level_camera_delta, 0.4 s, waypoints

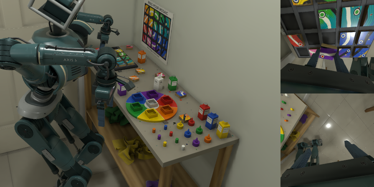R -76 623 856, 0 100 0, -15 0 -99, 110. L -203 843 1869, -20 98 -2, 17 1 -99, 47. Base. Camera 923, 4 53 85, 100 -7 0

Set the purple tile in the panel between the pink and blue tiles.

R500500500 L471515480500467500492 B500500500
